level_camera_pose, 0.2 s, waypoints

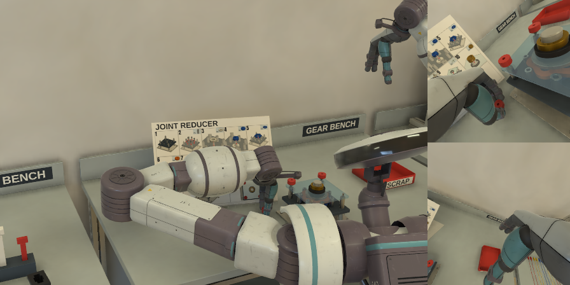R 550 501 1776, 0 100 0, -14 0 99, 119, tips 21 -13 152, 30 130 154, 6 130 155. L 194 929 1630, 0 100 2, -3 2 -100, 18, tips 21 -38 153, 34 -76 155, 9 -77 154. Base. Camera 959, 1 39 92, 100 -2 0
R638625694500600500486500599119t500500500i500500500m500500500 L548732657500600502497502400018t500500500i500500500m500500500 B500500500

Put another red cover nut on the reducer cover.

L549722657500600502499502400004t501489497i499507498m500506498
